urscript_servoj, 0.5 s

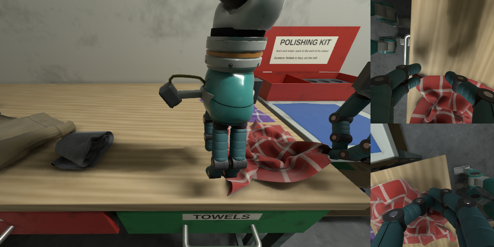R joints 51 72 -44 125 80 -93 -109, 357 -264 898, -1 1 -100, -99 17 1, 0, tips 0 -6 146, 12 3 146, -12 4 148. L joints 136 10 -131 99 -42 33 78, 363 -50 879, 1 1 -100, 100 9 1, 38, tips 0 29 146, 12 -26 147, -12 -27 147. Torso joints 480. Base. Head 0 33. Camera 197 0 1055, 84 0 -54, 0 -100 0
servoj([0.8970, 1.2514, -0.7706, 2.1887, 1.4005, -1.6197, -1.8956]) # right
rq_move(255) # right
set_thumb([0.000, -0.006, 0.146]) # right
set_index([0.012, 0.003, 0.146]) # right
set_middle([-0.012, 0.004, 0.148]) # right
servoj([2.3712, 0.1744, -2.2827, 1.7258, -0.7339, 0.5674, 1.3693]) # left
rq_move(178) # left
set_thumb([0.000, 0.029, 0.146]) # left
set_index([0.012, -0.026, 0.147]) # left
set_middle([-0.012, -0.027, 0.147]) # left
set_torso([0.480])
set_base([0.000, 0.000, 0.0000])
set_head([-0.0005, 0.5757])

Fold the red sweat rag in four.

servoj([0.9270, 1.3200, -0.7085, 2.2369, 1.4712, -1.6372, -1.9167]) # right
set_thumb([0.000, 0.016, 0.133]) # right
set_index([0.012, -0.014, 0.138]) # right
set_middle([-0.012, -0.015, 0.138]) # right
servoj([2.3761, 0.1911, -2.2810, 1.7410, -0.7401, 0.5649, 1.3566]) # left
rq_move(165) # left
set_thumb([0.000, 0.031, 0.145]) # left
set_index([0.012, -0.030, 0.147]) # left
set_middle([-0.012, -0.030, 0.147]) # left
